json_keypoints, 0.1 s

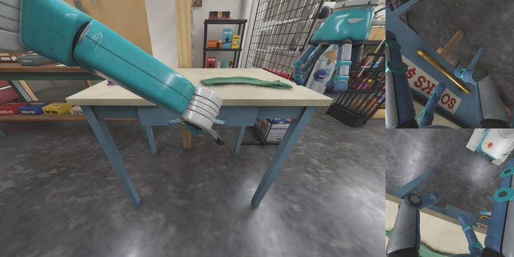R 485 -294 202, 0 0 -100, 34 94 0, 44, tips 0 -29 123, 96 0 109, 0 29 123, -96 0 109. L 560 -15 35, 77 0 -63, -63 1 -77, 26, tips 0 20 123, 95 0 110, 0 -20 123, -96 0 108. Base. Head 0 34. Camera 166 0 284, 82 0 -57, 0 -100 0
{"right": {"points": [484.9, -294.7, 322.2, 474.5, -324.8, 202.1, 496.1, -264.2, 202.3], "thumb": [0.0, -29.0, 123.5], "index": [96.1, 0.0, 108.7], "middle": [0.0, 28.8, 123.1], "ring": [-96.0, 0.0, 108.8]}, "left": {"points": [467.7, -14.9, 111.4, 545.8, -15.0, 17.5, 575.0, -15.3, 53.0], "thumb": [0.0, 19.6, 123.4], "index": [95.1, 0.0, 109.6], "middle": [0.0, -19.7, 122.8], "ring": [-96.2, 0.0, 108.5]}, "base": [0.0, 0.0, 0.000], "head": [0.001, 0.601]}

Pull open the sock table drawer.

{"right": {"points": [485.1, -294.7, 322.0, 474.6, -324.9, 202.0, 496.3, -264.1, 202.1], "thumb": [0.0, -29.3, 123.4], "index": [96.3, 0.0, 108.5], "middle": [0.0, 29.3, 123.3], "ring": [-96.2, 0.0, 108.5]}, "left": {"points": [479.5, -15.5, 102.9, 557.3, -15.6, 8.6, 587.0, -15.9, 44.6], "thumb": [0.0, 20.2, 123.5], "index": [96.9, 0.0, 108.7], "middle": [0.0, -20.0, 122.9], "ring": [-96.2, 0.0, 109.0]}, "base": [-0.1, 0.0, 0.000]}
